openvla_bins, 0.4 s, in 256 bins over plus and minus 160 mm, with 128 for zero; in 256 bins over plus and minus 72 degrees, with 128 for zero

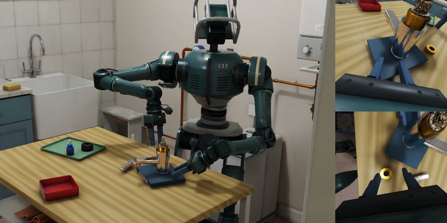R -48 130 1897, 7 100 6, -48 9 -87, 60. L 35 242 1755, -84 47 29, 18 -27 95, 40. Base. Camera 753, 2 -96 -28

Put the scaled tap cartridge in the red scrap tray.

135 105 92 114 151 121 138 128 128 128 128 128 128 94 128 128 128
